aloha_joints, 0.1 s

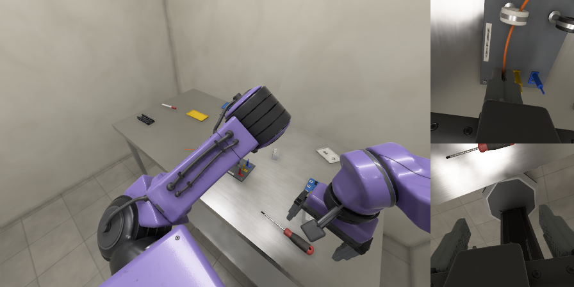R joints 153 7 57 108 129 76 -135, 358 23 267, 0 0 -100, 0 -100 0, 94. L joints 126 -12 -36 100 75 -54 50, 505 389 72, 10 -6 -99, 99 13 10, 4. Torso joints 731. Base. Camera 104 64 654, 48 57 -67, 77 -64 0
[2.192, -0.209, -0.624, 1.752, 1.315, -0.949, 0.878, 0.04, 2.666, 0.122, 0.986, 1.892, 2.258, 1.325, -2.361, 1.00, 0.731, 0.000, 0.000, 0.000]

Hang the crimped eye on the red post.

[2.200, -0.215, -0.609, 1.757, 1.306, -0.938, 0.889, 0.00, 2.666, 0.122, 0.986, 1.892, 2.258, 1.324, -2.361, 1.00, 0.731, 0.000, 0.000, 0.000]
